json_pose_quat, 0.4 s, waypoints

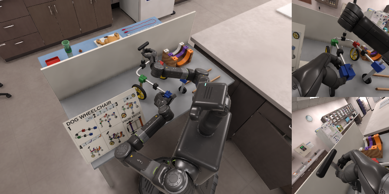R 509 -504 322, 94 -23 -24, -24 -97 1, 10, tips 16 34 124, 24 59 125, 7 59 125, -11 43 56, -22 42 51. L 248 -308 193, -19 -76 -61, -97 24 0, 32, tips 15 -24 124, 23 -71 125, 5 -70 125, -10 -42 56, -22 -42 51. Base. Camera 82 417 1179, 23 -54 -81, -90 -43 3
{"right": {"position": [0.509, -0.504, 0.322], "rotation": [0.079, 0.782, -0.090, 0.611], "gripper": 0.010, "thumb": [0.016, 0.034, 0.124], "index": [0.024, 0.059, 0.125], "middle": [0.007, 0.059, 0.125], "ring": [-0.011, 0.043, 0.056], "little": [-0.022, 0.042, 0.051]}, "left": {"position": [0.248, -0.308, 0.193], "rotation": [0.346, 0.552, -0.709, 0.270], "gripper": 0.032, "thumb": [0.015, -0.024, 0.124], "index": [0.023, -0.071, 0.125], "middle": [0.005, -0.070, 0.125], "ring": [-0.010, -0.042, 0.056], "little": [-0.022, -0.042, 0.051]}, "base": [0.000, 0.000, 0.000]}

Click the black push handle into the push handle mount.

{"right": {"position": [0.509, -0.504, 0.312], "gripper": 0.000, "thumb": [0.017, 0.050, 0.118], "index": [0.023, 0.052, 0.122], "middle": [0.006, 0.050, 0.121]}, "left": {"position": [0.249, -0.308, 0.193], "rotation": [0.346, 0.551, -0.710, 0.270], "gripper": 0.017, "thumb": [0.018, -0.054, 0.114], "index": [0.022, -0.055, 0.121], "middle": [0.006, -0.056, 0.120], "ring": [-0.010, -0.043, 0.056]}}
